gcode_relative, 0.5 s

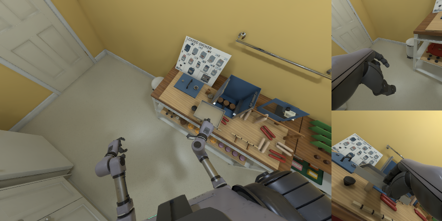R 323 -366 144, 41 -50 -76, 49 -58 65, 0, tips 15 40 122, 21 53 125, 5 53 125, -12 43 56, -28 40 50. L 362 236 125, 2 -27 -96, -99 -13 2, 36, tips 15 -11 124, 24 -81 126, 5 -43 74, -11 -40 66, -27 -38 59. Base. Camera 213 -19 935, 34 -12 -93, -33 -94 0

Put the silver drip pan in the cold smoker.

T1 G91 G1 X-0.4 Y-0.5 Z-1.0 A0.1 B-0.2 C0.0 S0.0
T2 G91 G1 X0.0 Y0.0 Z0.0 A0.0 B0.0 C0.0 S36.0
M100 (base) -77.3 -84.8 -4.5
